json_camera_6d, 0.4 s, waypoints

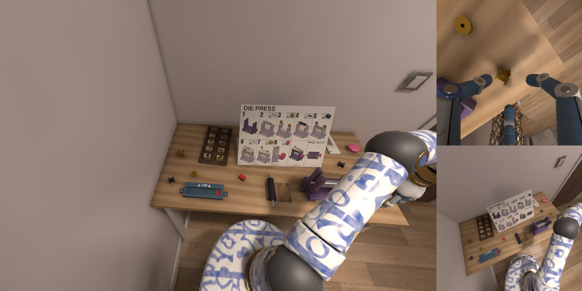R 672 211 701, -1 64 76, 24 74 -62, 60, tips 0 -38 147, 33 19 146, -33 19 146. Base. Camera 744, 0 -65 -76
{"arm": {"position": [0.672, 0.211, 0.701], "rotation": [0.972, -0.177, 0.156, 0.236, 0.744, -0.625], "gripper": 0.060, "thumb": [0.000, -0.038, 0.147], "index": [0.033, 0.019, 0.146], "middle": [-0.033, 0.019, 0.146]}, "base": [0.000, 0.000, 0.000]}

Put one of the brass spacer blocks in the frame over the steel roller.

{"arm": {"position": [0.672, 0.236, 0.728], "rotation": [0.971, -0.180, 0.157, 0.239, 0.744, -0.624], "gripper": 0.060, "thumb": [0.000, -0.038, 0.147], "index": [0.033, 0.019, 0.147], "middle": [-0.033, 0.019, 0.147]}, "base": [0.000, 0.000, 0.000]}
